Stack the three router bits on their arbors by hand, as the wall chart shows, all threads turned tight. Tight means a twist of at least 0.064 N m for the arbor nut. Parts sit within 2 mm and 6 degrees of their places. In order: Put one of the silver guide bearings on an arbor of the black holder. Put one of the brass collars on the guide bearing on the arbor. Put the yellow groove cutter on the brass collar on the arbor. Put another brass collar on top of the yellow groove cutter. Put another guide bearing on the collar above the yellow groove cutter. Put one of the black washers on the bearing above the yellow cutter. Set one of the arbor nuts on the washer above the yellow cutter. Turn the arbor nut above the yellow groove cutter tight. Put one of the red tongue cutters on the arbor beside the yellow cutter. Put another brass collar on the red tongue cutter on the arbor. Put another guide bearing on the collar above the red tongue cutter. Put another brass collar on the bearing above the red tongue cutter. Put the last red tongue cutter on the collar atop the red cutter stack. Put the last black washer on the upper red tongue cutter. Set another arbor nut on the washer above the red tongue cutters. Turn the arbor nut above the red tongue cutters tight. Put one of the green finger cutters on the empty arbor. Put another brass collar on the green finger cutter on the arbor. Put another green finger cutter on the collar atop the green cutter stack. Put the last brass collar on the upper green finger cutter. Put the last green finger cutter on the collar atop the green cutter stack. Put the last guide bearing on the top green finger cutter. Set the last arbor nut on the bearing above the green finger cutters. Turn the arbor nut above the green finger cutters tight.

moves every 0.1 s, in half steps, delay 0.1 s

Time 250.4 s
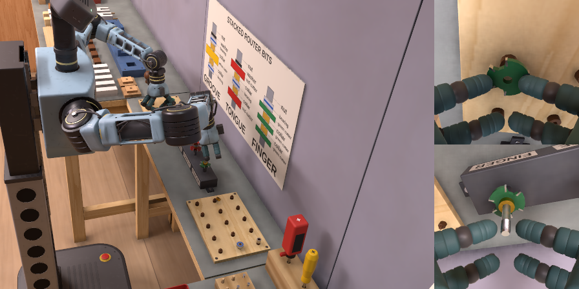C535 R517735577524597500487503599014t519485609i519515609m481514608r481486608e491660504 L465751667509598485586500551020t519517609i519481610m481491605r481509605e390677700

R508460476500534500500 L542450415
R513486460499556498500 L553448394
R517504446499578498500 L559442382500498500500
R518516430496600497500e498498496 L561440374e616452463
R516522422495616498500e499500498 L562440371e616450449
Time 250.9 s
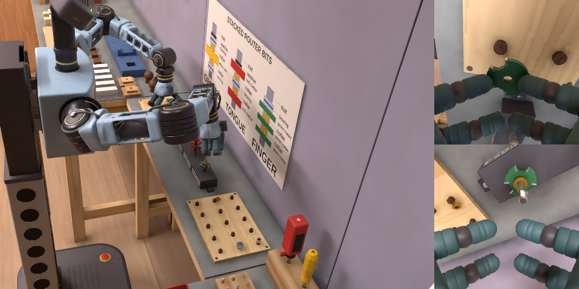C535 R520731568522597490531503595014t519485609i519515609m481514608r481486608e490659502 L476740646509599486585500552020t519517609i519481610m481491605r481509605e409670696

R516524418494624496500e501504497 L563442369499498498500
R512526419495628498500e502512495 L565448368
R511526420495630498500e503514492 L566460365497498499500
R508528424494632501500 L567474364497498499500
R508528428494632501500 L568486361
